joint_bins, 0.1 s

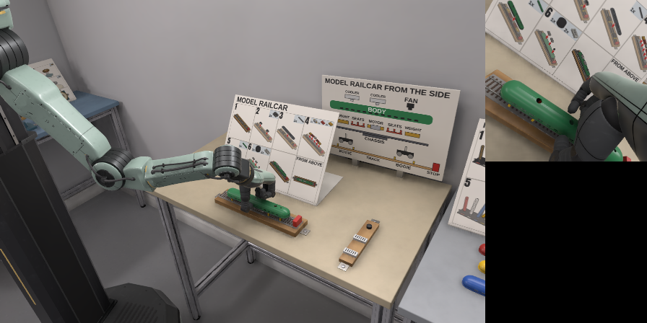R joints -5 29 73 34 -85 -61, 671 171 38, -3 2 -100, 37 93 0, 27, tips 22 24 129, 23 88 130, 8 53 81, -14 49 74. Torso joints 706. Base. Camera 976 -675 723, -32 80 -51, 95 30 -12

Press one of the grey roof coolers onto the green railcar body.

128 128 131 128 125 130 50 128 130 128 128 125 128 128 128 130 128 128 129 128 128 128 128
